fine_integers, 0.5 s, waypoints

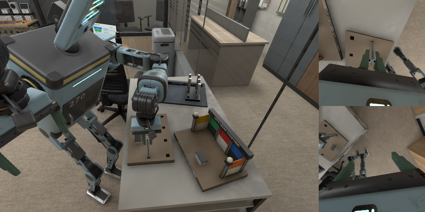R 378 -353 394, 0 1 -100, 0 -100 -1, 110. L 485 -65 140, 1 1 -100, -87 -49 -1, 16. Base. Camera 710 -450 699, -32 71 -63, 91 41 1
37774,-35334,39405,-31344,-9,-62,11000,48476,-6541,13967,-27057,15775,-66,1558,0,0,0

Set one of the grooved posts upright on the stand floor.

37752,-35303,39408,-31416,-15,-9,11000,48420,-6333,13138,-26986,15916,8,0,14,-8,2
